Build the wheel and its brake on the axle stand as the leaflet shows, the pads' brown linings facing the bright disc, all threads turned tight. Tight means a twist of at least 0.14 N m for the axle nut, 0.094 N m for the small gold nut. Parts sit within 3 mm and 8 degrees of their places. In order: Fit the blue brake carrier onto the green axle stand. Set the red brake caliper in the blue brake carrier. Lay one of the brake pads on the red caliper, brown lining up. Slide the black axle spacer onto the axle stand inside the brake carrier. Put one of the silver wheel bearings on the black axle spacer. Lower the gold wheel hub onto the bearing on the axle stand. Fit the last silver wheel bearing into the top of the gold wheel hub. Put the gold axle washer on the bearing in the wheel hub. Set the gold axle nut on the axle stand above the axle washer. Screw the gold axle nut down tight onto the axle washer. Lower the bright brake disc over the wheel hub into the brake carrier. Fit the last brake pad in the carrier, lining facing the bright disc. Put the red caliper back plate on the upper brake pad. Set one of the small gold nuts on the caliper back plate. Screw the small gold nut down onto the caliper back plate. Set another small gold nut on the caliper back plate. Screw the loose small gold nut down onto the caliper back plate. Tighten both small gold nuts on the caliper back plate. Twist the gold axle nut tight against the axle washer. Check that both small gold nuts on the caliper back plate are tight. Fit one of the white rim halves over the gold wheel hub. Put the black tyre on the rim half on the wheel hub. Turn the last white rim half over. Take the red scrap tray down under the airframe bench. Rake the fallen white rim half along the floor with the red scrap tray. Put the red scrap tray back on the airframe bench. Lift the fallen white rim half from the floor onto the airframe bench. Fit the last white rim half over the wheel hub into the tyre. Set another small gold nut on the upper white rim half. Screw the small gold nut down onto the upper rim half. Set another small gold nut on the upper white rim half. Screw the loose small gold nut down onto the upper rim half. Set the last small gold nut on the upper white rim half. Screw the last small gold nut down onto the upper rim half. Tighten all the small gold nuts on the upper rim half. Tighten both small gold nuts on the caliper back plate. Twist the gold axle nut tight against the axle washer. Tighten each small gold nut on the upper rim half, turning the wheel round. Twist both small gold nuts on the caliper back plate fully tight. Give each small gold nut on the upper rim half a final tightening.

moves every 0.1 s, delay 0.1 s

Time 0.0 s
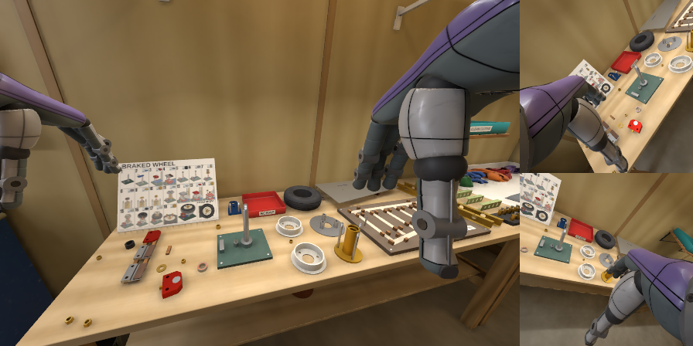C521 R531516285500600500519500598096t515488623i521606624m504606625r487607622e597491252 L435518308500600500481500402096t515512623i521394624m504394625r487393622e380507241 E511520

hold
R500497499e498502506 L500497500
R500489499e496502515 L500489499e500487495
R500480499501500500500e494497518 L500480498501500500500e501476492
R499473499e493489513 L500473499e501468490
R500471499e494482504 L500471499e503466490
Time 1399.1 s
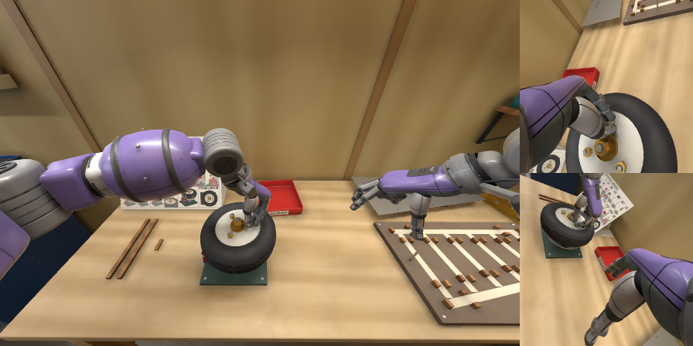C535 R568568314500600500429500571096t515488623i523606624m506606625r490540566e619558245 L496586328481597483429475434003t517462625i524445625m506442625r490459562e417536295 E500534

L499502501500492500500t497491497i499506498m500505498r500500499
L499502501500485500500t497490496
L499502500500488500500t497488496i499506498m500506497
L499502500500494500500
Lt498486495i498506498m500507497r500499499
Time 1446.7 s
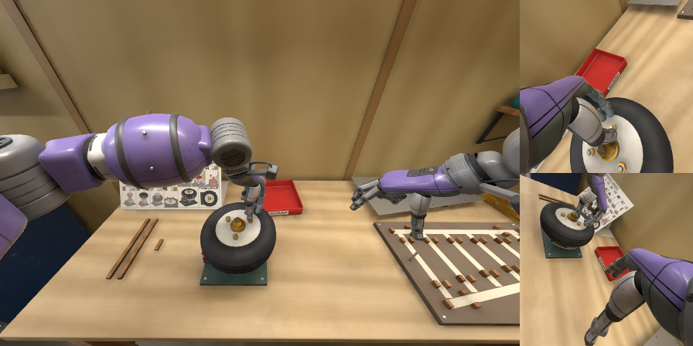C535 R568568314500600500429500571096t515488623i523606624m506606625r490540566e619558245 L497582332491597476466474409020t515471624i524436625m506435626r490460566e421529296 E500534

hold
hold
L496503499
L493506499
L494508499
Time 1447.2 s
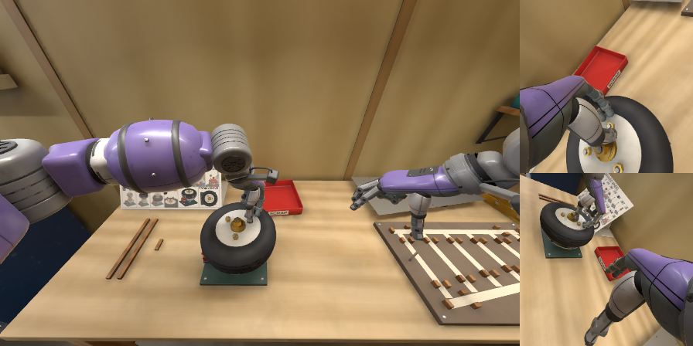C535 R568568314500600500429500571096t515488623i523606624m506606625r490540566e619558245 L496585331491597476467474409020t515471624i524436625m506435626r490460566e420530296 E500534

L498506500
L500504500
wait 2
Li500498501
Lt500499501i500501501m500503500
Lt500496500i500504500m500505500
Lt500495500i500505500m500506500
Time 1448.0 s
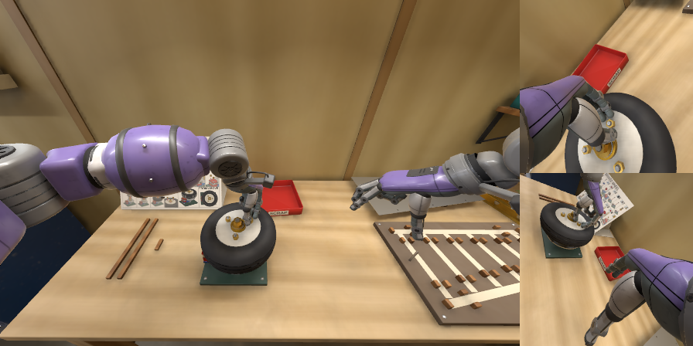C535 R568568314500600500429500571096t515488623i523606624m506606625r490540566e619558245 L495586332492597476467475409019t515471624i524438625m506437626r490460566e419531296 E500534

Lt500494500i500505500m500506500
Lt500495500i500500501m500506500
Lt500495500i500498500m500503500
Lt500496498i500502499m500502498
Lt500491497i499506498m500504497r500500498
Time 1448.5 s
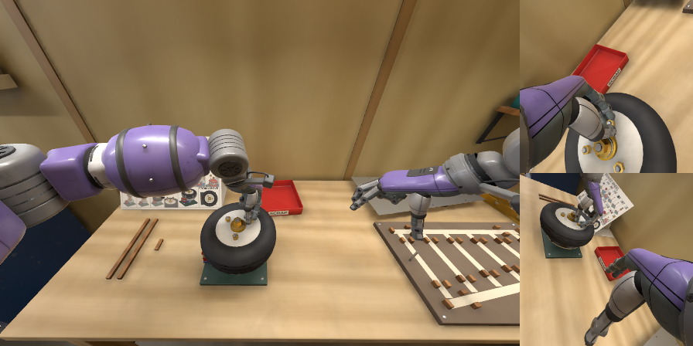C535 R568568314500600500429500571096t515488623i523606624m506606625r490540566e619558245 L495586332492597476467475409007t515464625i524442625m506444626r490460566e419531296 E500534

Lt501487495i498509497m500506496r500500497
Lt501490497i498507498m500505498r500500497
Lt500494498i499505499m500503499r500500497
Lr500500497
Lt500493498i499505498r500500497
hold
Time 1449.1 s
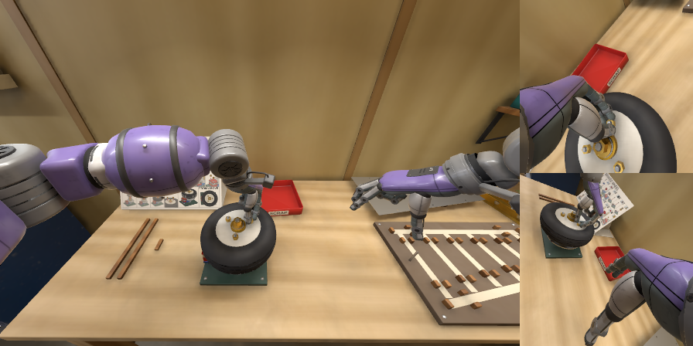C535 R568568314500600500429500571096t515488623i523606624m506606625r490540566e619558245 L495586331492597476467474409004t515463624i524444626m506445625r490460561e419531296 E500534

Lr500499498
L500501499
L501501498500504500500
L501501497500508500500
L502501495500514500500
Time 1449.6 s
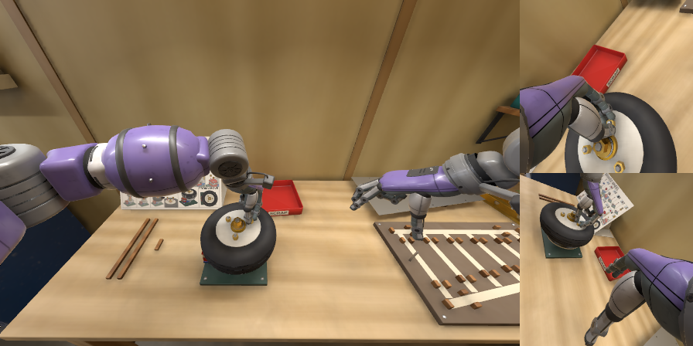C535 R568568314500600500429500571096t515488623i523606624m506606625r490540566e619558245 L495586331491597476464475410004t515463624i524443625m506445625r490459558e419531296 E500534

L503501493500519500500
L503501491500522500500
L502501492499522500500
L500501494499517500500e496498498
L500501497500511500500t501492497i499506498m499504498r500499499
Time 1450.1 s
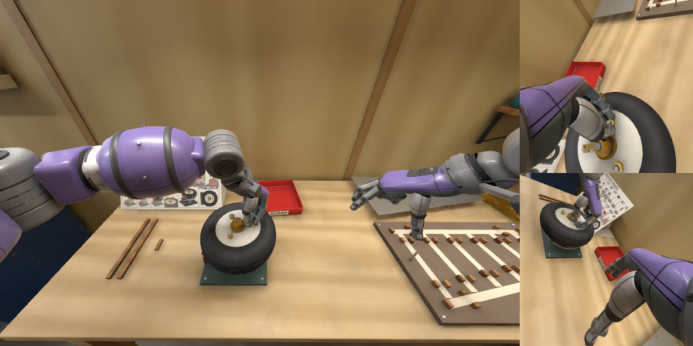C535 R568568314500600500429500571096t515488623i523606624m506606625r490540566e619558245 L496586328483597481436474427004t515463624i524443625m506445625r490459558e417532295 E500534

L500501498500506500500
Lt501489497i498508498m500505498
hold
L500501500500500500500t501488496i498509497m500506498r500499499
Lt501491497i498507497m500504498
Lt500497499i499502499m500501499r500501500
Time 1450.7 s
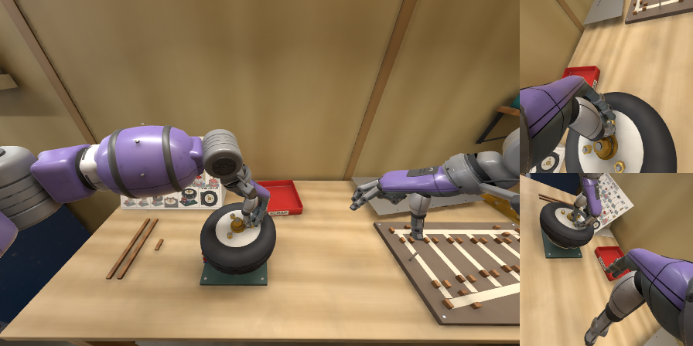C535 R568568314500600500429500571096t515488623i523606624m506606625r490540566e619558245 L496586328482597482431474432003t516462624i524444626m506445625r490457557e417531295 E500534

Lt500501500i500499500m500499500r500501501
Lt500501500i500499500m500498500
Lt500502500i500498500m500498500
Lt500502500i500497500m500497500
Lt500506500i500493500m500492500r500500501
Lt500506500i500492500m500491500r500501504
Lt500504500i500491500r500501505
Li500493501m500498500r500501505
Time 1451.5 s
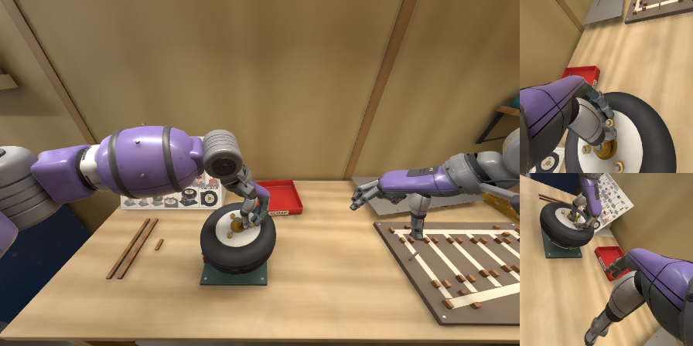C535 R568568314500600500429500571096t515488623i523606624m506606625r490540566e619558245 L496586327482597482431474432018t515470624i524439624m506436625r490459560e417532295 E500534

Li500494501r500501504
Li500495502m501500501
Lr500500502
Li501495502m500501500
hold
L500502500500498500500
L500502501500491500500
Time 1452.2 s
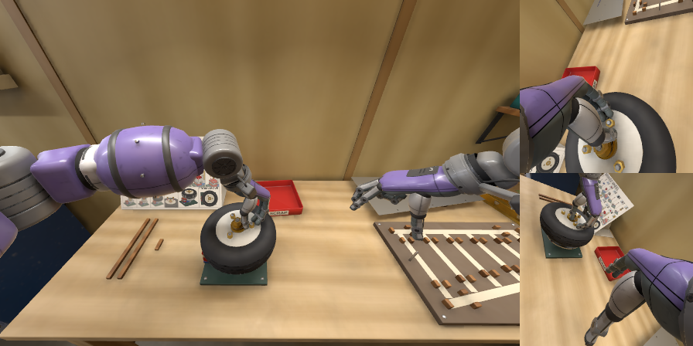C535 R568568314500600500429500571096t515488623i523606624m506606625r490540566e619558245 L496586327482597482431474432020t515471624i523436625m506436625r490460566e417531295 E500534

L501502501500484501500
L501502502500487501500
L500502501500494500500
hold
Li501494502
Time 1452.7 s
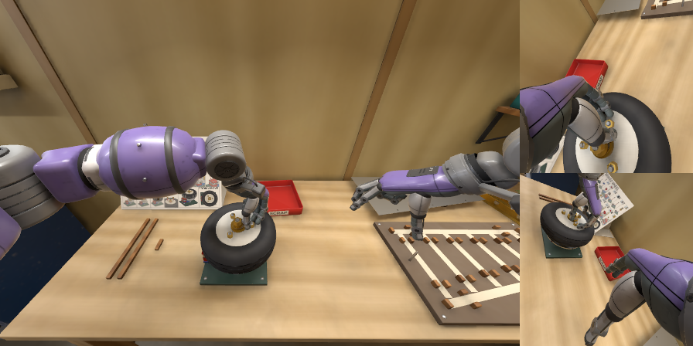C535 R568568314500600500429500571096t515488623i523606624m506606625r490540566e619558245 L496586328485597480443475422019t515471624i523437625m506436625r490460566e418531295 E500534

hold
L500502501t500498500i501499501m500502500
Lt500496500i500505500m500504500
Lt500496500i500505500m500504500
Lt500496500i500505500m500504500
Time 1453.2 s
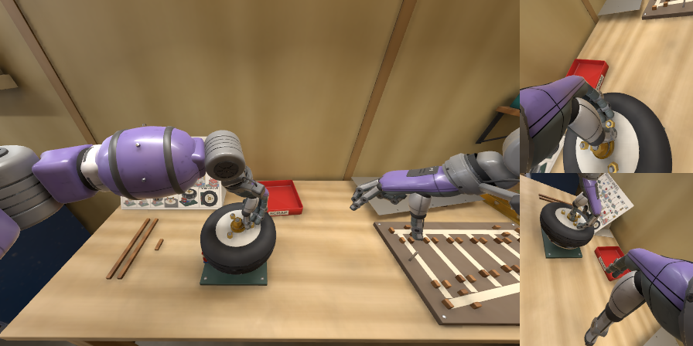C535 R568568314500600500429500571096t515488623i523606624m506606625r490540566e619558245 L496586328485597480443475422016t515469624i524439625m506438625r490460566e418531295 E500534

Lt500496500i500505500m500504500
Lt499496500i500505500m500504500
Lt499501500i500499500m500505500
Lm500502500
L500500500t501495499i500503499m500502499r500500499
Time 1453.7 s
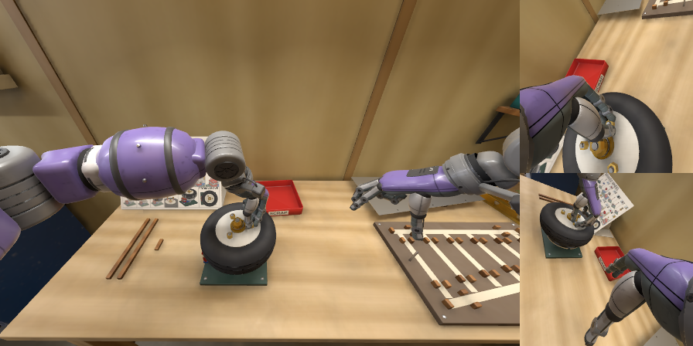C535 R568568314500600500429500571096t515488623i523606624m506606625r490540566e619558245 L496587328485597479443475422004t515464624i524446625m506444625r490460566e418531295 E500534

Lt501490498i499505499m500502498r500500497
Lt501492498
Li499503499m500503498r500500497
Lt501492497i499505498m500504498r500500497
Lt501491497r500500497
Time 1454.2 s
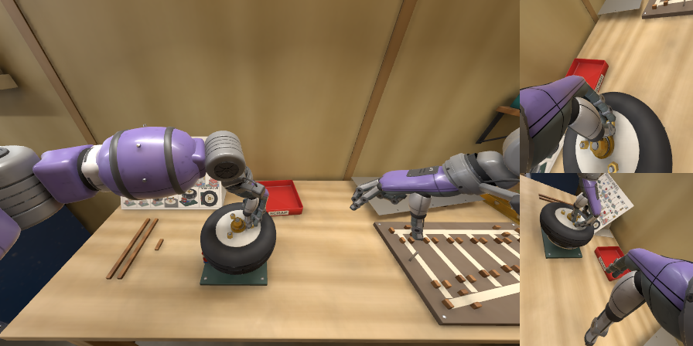C535 R568568314500600500429500571096t515488623i523606624m506606625r490540566e619558245 L496586328485597479443474422003t515463624i524446625m506444625r490460563e418531295 E500534

Lr500500497
L500501500500501500500t501488496i498507497m500506497r500499497
L500501500500506500500t503479492i497512495m499510495
L501501500500514500500t505468485i496517492m499515492
L501501499500526500500t505466483i495518492m499516491r500499499
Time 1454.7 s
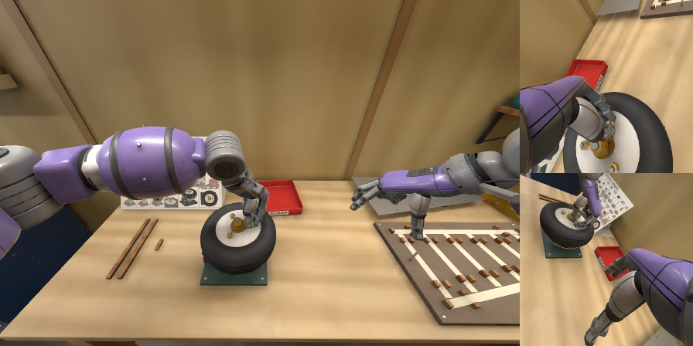C535 R568568314500600500429500571096t515488623i523606624m506606625r490540566e619558245 L496586328484597480440474424003t515463624i524446625m506444625r490459558e418532295 E500534

L501501499499537500500t504466482m498516491
L502501499499544500500t503466481i494510495m498517490r500499499
L504501499500544500500i495509495m499516490r500499499e507503503
L505503499500530500500t506477487i494511495m498516491
hold
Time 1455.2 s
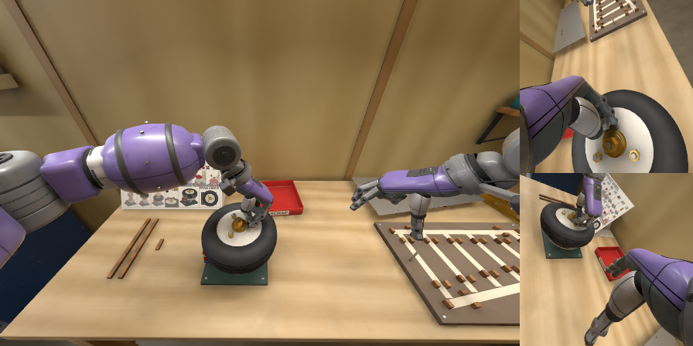C535 R568568314500600500429500571096t515488623i523606624m506606625r490540566e620558245 L496586328475596493407474474000t512451620i525453623m506448624r490457557e419533295 E500534

Lt507477487i496514493
Lt507478487i496516491
Lt507479488i496516492
Lt505488493i498508495m502510494r500501502
Lt502505501i500491501m502497499r500502506
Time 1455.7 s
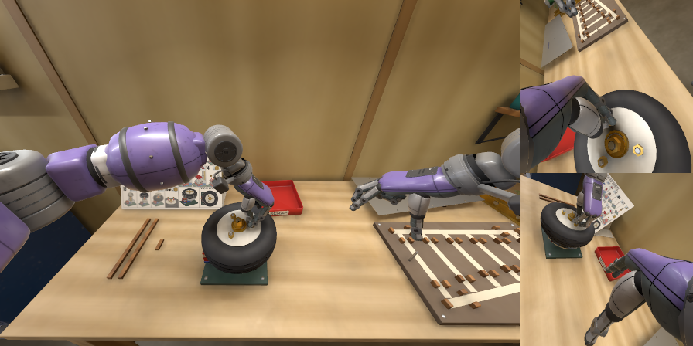C535 R568568314500600500429500571096t515488623i523606624m506606625r490540566e620558245 L496586328474596496405474483000t514450620i523455623m504449623r490457556e419533296 E500534

Lt501518504i501485502m501488501r500501507
Lt501520505m501487502r500501506
Li503484504r500501504
Li502484504
Li502486504m500492504
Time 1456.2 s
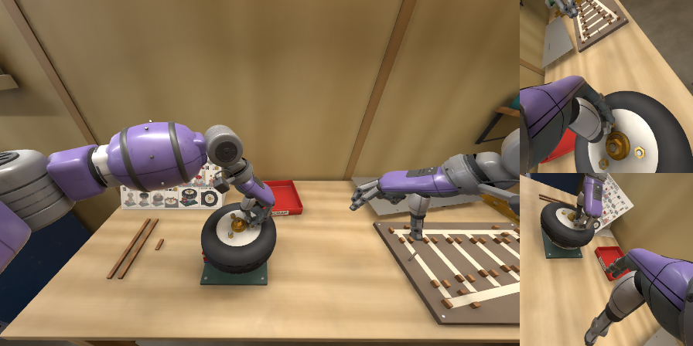C535 R568568314500600500429500571096t515488623i523606624m506606625r490540566e619558245 L497586328474597496405474483002t514463623i523449622m506443622r490459565e419533296 E500534

Li501484504m500491504
Li501483505m500490505
Li502481505m500489505
Li502480505m500498501
Li503478506m500503499
